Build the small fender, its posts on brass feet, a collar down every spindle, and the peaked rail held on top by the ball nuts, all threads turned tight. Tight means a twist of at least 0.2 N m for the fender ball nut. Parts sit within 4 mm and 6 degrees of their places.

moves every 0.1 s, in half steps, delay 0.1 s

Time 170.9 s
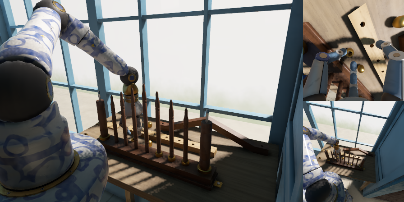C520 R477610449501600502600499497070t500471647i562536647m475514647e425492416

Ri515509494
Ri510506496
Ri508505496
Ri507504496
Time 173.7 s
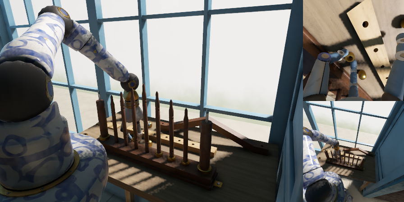C520 R477617449501600502600499497084t500477647i591552634m481511647e427496418

Rm505495497
hold
hold
R500476500e491488494
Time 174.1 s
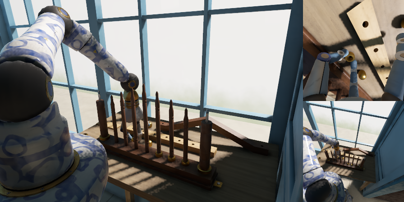C520 R477617449501600502600499497083t500477646i591552634m483511647e427496418

R500450500e485470484
R501422497e484452475
R504402495500498500500e484442468
R511388491500496500500e487436461
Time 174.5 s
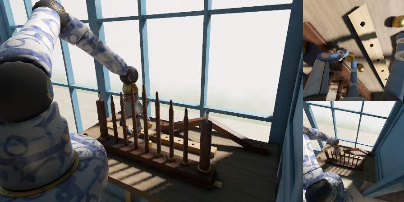C520 R477604449501600503600499497083t500477646i591552634m483511647e423487412

R516382485500496500500e491436456
R526384474500496500500
R534386464498494501500
R537390454498494501500
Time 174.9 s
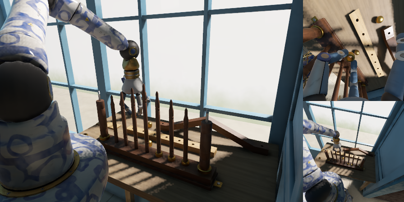C520 R481579445501600504600499501083t500477646i591552634m483511647e423472402

R536394448497496499500e509446447
R529394445497496499500e501448442
R521394441498496501500e501448435
R518402431498496501500
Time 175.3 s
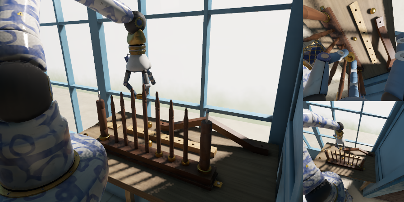C520 R488556434501600504600499504083t500477646i591552634m483511647e425460388

R518418424
R516442433
R515464445
R510482465
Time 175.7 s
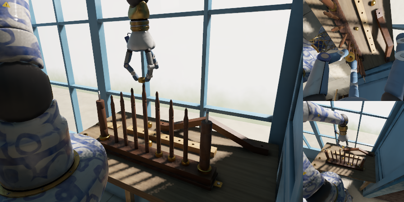C520 R492540419501600504600499506083t500477646i591552634m483511647e426451374

R506494480
R501502490
R501504497
hold
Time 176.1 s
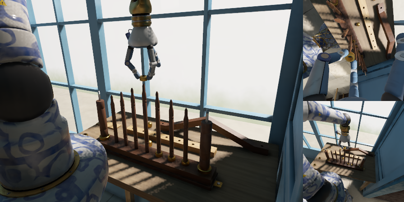C520 R493539415501600503600499506083t500477646i591552634m483511647e427451373

hold
R500500500
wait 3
Rt500501501i489494508m498499500
Ri484491511m497498500
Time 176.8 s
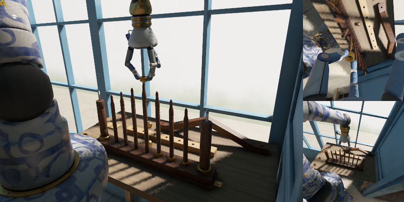C520 R493540415501600503600499506083t500477646i590552634m483511647e427451373

Rt500502501i484491510m497497499
Rt500503499i488493506m499496498
Rt500504498i491495503m502496498
Rt500504497i493496502m506497498
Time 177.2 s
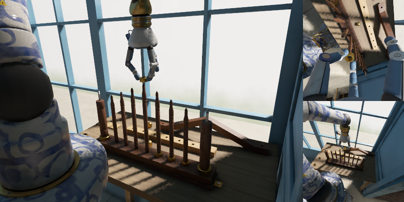C520 R493540415501600503600499506071t500477647i572542645m478510646e427451373

Rt500503497i493496501m509497498
Ri493496501m512497498
hold
hold
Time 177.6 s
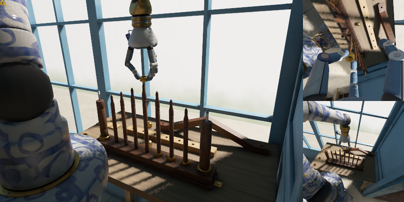C520 R493540415501600503600499506062t500477646i563537647m484512647e427451373

hold
hold
hold
hold
